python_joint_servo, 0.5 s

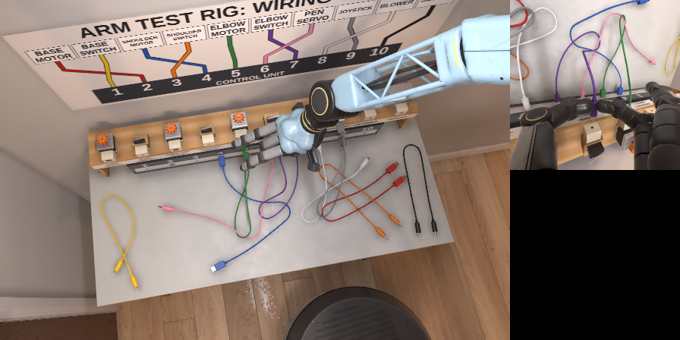R joints 14 57 27 106 -1 18 -83, 689 179 146, 2 37 -93, 9 92 37, 4, tips 0 -16 157, 30 95 176, 0 11 160, -30 108 170. Torso joints 765. Base. Camera 362 338 1157, 28 -8 -96, -27 -96 0
arm.servo_j([0.244, 1.001, 0.466, 1.854, -0.015, 0.311, -1.442])
arm.gripper.move(0.004)
arm.move_thumb(0.000, -0.016, 0.157)
arm.move_index(0.030, 0.095, 0.176)
arm.move_middle(0.000, 0.011, 0.160)
arm.move_ring(-0.030, 0.108, 0.170)
torso.move(0.765)
base.move(0.000, 0.000, 0.000)

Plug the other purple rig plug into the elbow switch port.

arm.servo_j([0.239, 1.006, 0.461, 1.845, -0.019, 0.308, -1.441])
arm.gripper.move(0.000)
arm.move_thumb(0.000, -0.003, 0.149)
arm.move_index(0.030, 0.095, 0.175)
arm.move_middle(0.000, -0.011, 0.145)
